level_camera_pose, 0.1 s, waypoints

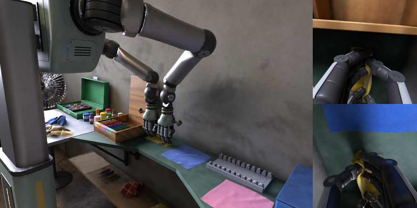R 63 429 965, 1 100 1, -71 2 -70, 1, tips 0 -14 145, 23 -3 145, 0 4 148, -23 -2 146. L -18 428 1048, 2 100 1, 72 -2 70, 0, tips 0 12 146, 23 4 144, 0 -5 148, -23 3 146. Base. Camera 454, 1 24 97, 100 -2 0
R516607491501600501429502430001t500500500i500500500m500500500r500500500 L495607512502600501572498570000t500500500i500500500m500500500r500500500 B500500500

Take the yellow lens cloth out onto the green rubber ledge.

R516608492501600502429502430001t500509496m500492497r500498498 L496607512502600502572497570000t500490496m500509496r500502499
